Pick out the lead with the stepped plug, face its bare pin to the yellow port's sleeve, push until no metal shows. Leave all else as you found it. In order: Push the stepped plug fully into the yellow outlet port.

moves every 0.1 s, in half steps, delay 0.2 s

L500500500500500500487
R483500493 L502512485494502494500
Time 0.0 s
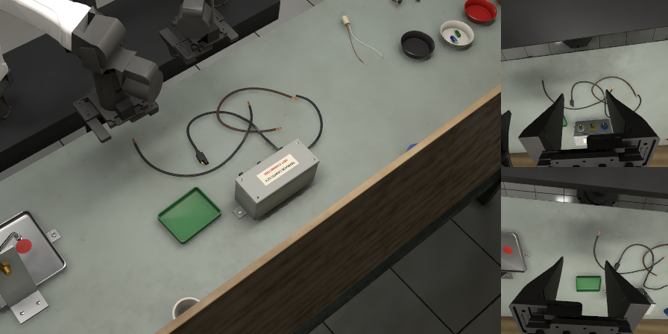C558 R445767446501600500578499562075 L483762490499600500578501562075

R457500482 L505528459486506488483
R436500475 L508544433477510480500
R432498470 L510554418471512474487
R449496477 L513558410468512472500
L515560407466512471500
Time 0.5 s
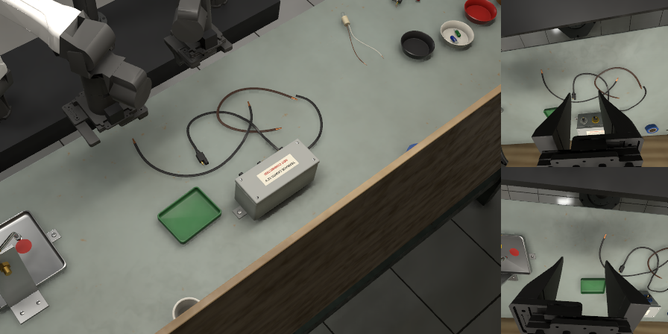C558 R436768442500600501578500562075 L485768479510598484581501558036

L517564406465512473500
L519570407463514472500
L519582412465514473500
L515596418467512474500
L512602435474510478500
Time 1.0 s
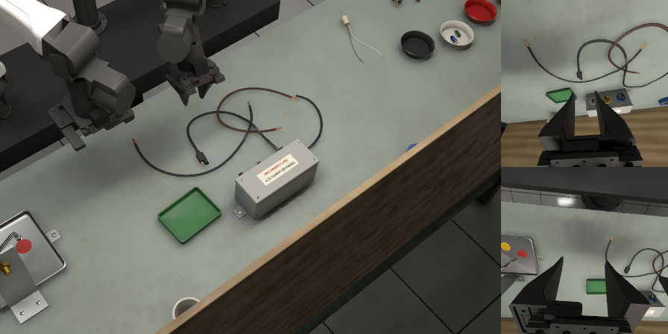C558 R434767441500600501578499562075 L488779460524588459586501551036

L508600458482506483500
L505578480491504488500
L504550493497502494500
hold
hold
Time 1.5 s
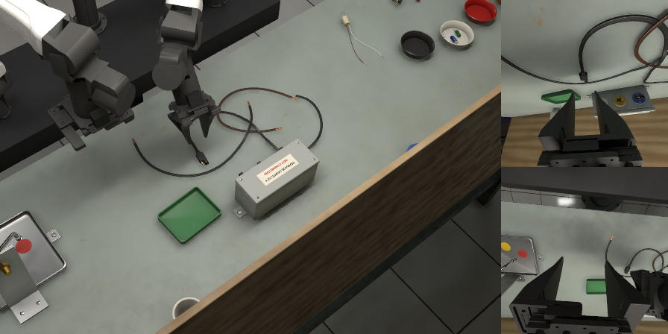C558 R434767441500600501578499562075 L489795451530578446588499548036

L502516501
L507528488502498501500
L511538474501496503500
L511542469498496503500
L513540470498496503500
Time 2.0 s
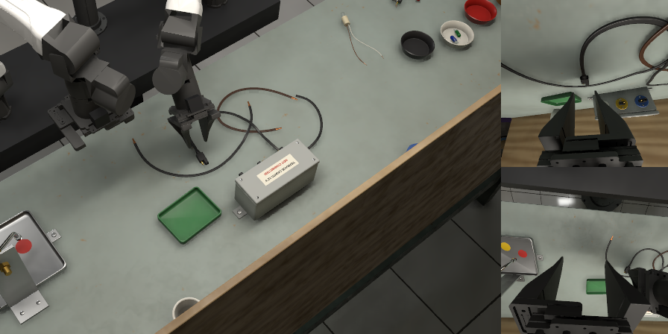C558 R434767441500600501578499562075 L490798450531579447587499549036

L511536485498498503500
L508538498502498501500
L505532503
L503530506
L504526509504500500500
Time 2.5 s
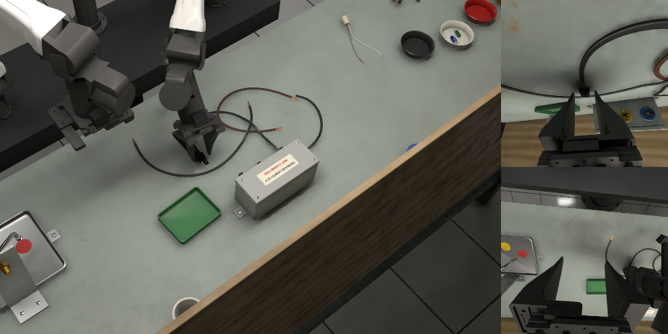C558 R434767441500600501578499562075 L492805447531579447586500550036

hold
hold
L503524511504500500464
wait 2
L505524512
hold
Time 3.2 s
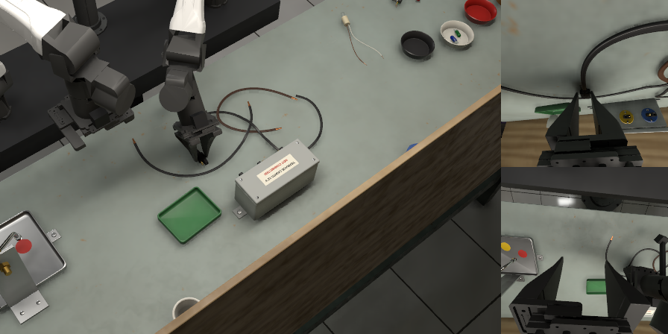C558 R434767441500600501578499562075 L492805446530579446587501550016

hold
L504520514
L504516514
L508492509504498500500
L519452504498494499500
L545428510498488499500
L576422521498482496500
L599440520497478498500
L610468510498478499500
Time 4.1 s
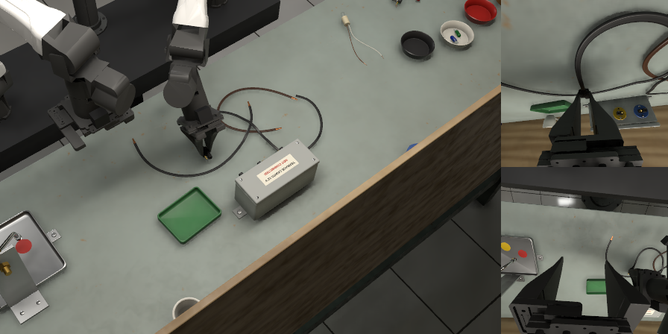C558 R434767441500600501578499562075 L497799450533580450584499554016

L599492500498482499500
L575496486497488501500
R497500498 L547494474496494500500
L532498472496496500500
hold
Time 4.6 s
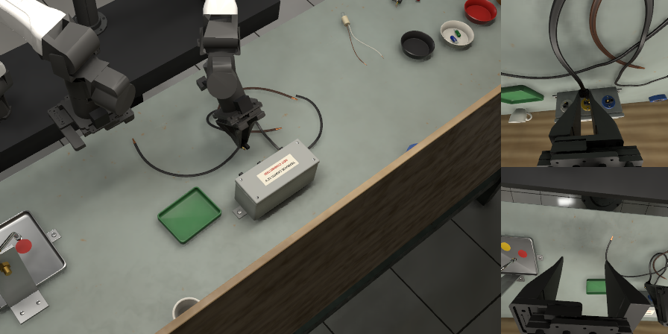C558 R434767441500600501578500562075 L515795450540579453577500564016

hold
L503502490
hold
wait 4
L509502484499504502500
L516504477499506502500
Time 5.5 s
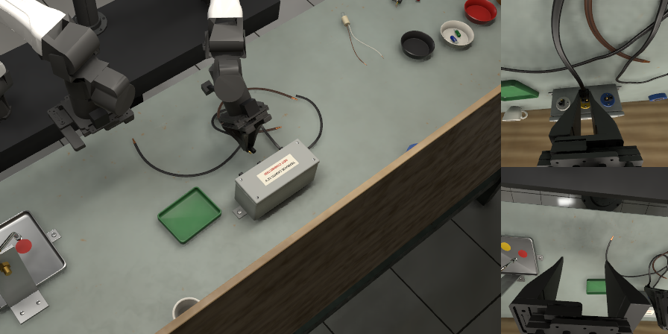C558 R434767441500600501578499562075 L517796448541578453576500565016

L519506474501506503500
L517508478
L513506482
L510504487502502501500
hold
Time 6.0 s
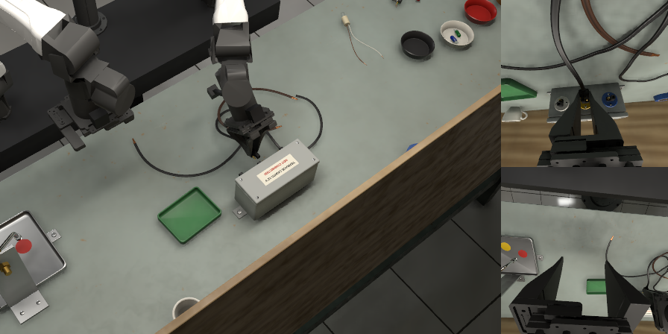C558 R434767441500600501578499562075 L520797445538579452578501563016

hold
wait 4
L505502496
L506500494
L504500493
L503500495
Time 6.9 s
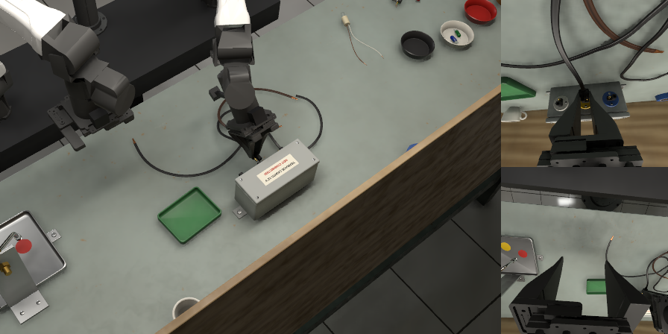C558 R434767441500600501578500562075 L521796444538579452578501563016

L503502495
hold
L502502497
hold
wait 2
L503502495
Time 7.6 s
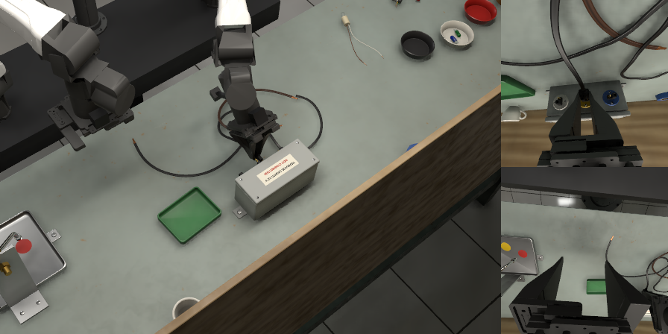C558 R434767441500600501578500562075 L521796443538579452578500563016

L504502493
L506500490500500500500
L514490480492498498500
L524476466485496494500
L535462451475494490500
L542450439470492487500
L544448435468490488500
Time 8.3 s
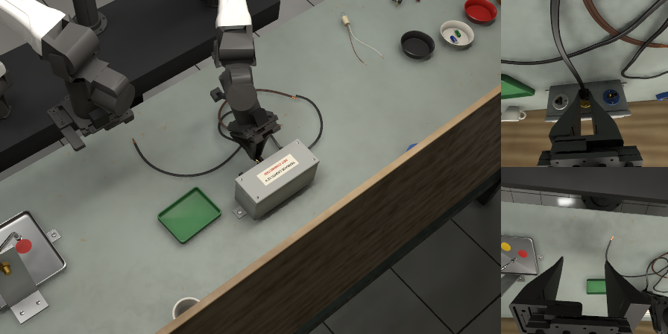C558 R434767441500600501578500562075 L521796443538579452578500563016

L543448437
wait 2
L566436418459486483500
L588424400449482477500
L610410386440476472500
L629396373430470469500
L649380362421464466500
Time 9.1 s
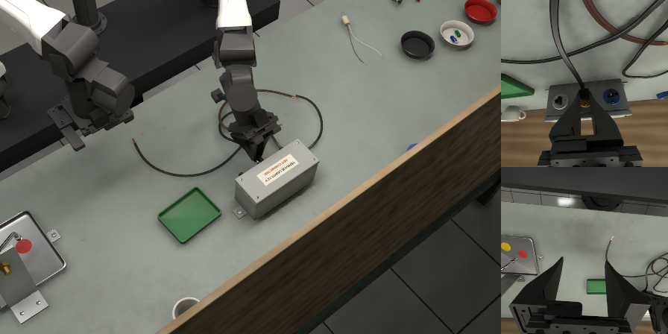C558 R434767441500600501578500562075 L522796442539578451578500563016

L667366354412460461500
L665362358412460461500
L662366360414462462500
L640384373425468466500
L618406388437474473500
L594428409450480478500
L572450428462484485500
L547468451474490489500
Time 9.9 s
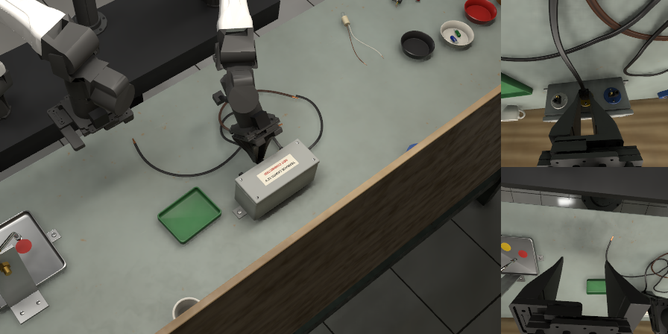C558 R434767441500600501578500562075 L523796441539578452578500563016

L525486473487494495500
L504502498499500502500
L488514521510504506500
L483518525514504508500
hold
hold
L496510511505500503500
L500502500500500500518
L499502497
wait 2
L497496501
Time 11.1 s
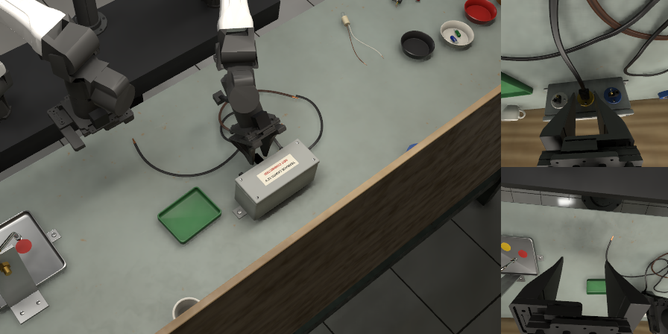C558 R434767441500600501578500562075 L522796441538578451578500562034

L491472511
L482442527500500500509
L468410544
L452392555496500500507
L448402562
L452424563
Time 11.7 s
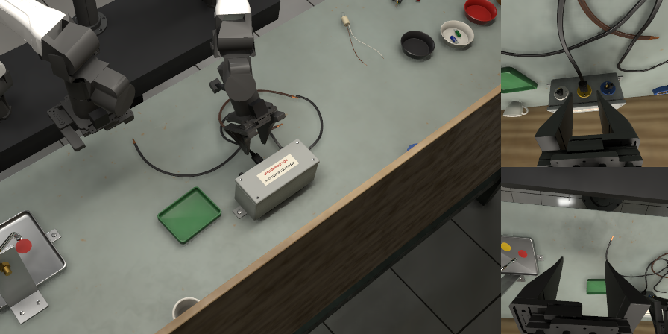C558 R434767441500600501578500562075 L518785446538579451579501562050

L471456550
hold
hold
hold
hold
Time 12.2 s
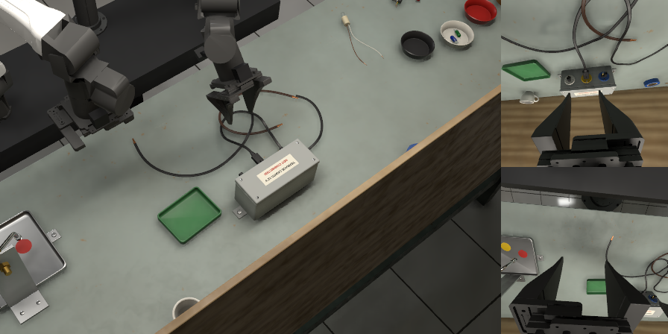C558 R434767441500600501578500562075 L512775453538578451579501562050

L499496509
hold
hold
hold
hold
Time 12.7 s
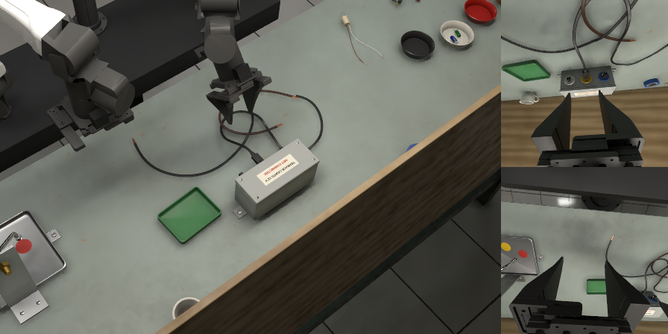C558 R434767441500600501578500562075 L512775453537578451579501562050

hold
hold
hold
hold
hold
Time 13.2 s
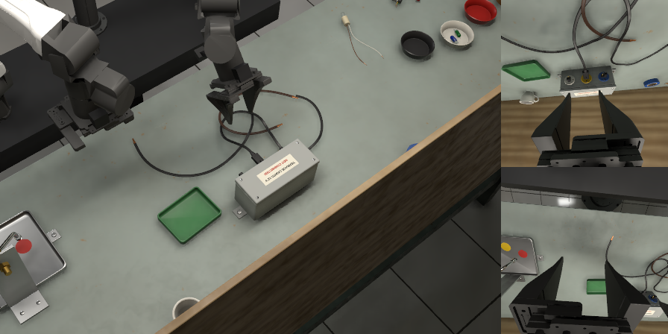C558 R434767441500600501578500562075 L512775453537578451579501562050

done
